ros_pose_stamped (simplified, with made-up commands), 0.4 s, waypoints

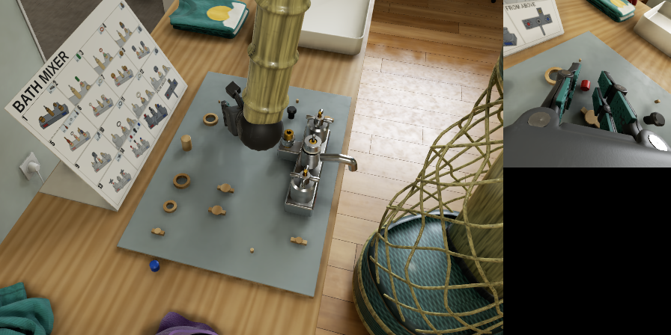R 657 -291 59, 0 -83 -55, -100 0 0, 32. Camera 845 461 797, -18 -60 -78, -96 29 0
pose: {position: {x: 0.6568, y: -0.2911, z: 0.0593}, orientation: {x: 0.621, y: -0.625, z: 0.334, w: 0.334}}
gripper: {position: 0.0319}

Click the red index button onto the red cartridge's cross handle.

pose: {position: {x: 0.6548, y: -0.3061, z: 0.0446}, orientation: {x: 0.615, y: -0.622, z: 0.344, w: 0.342}}
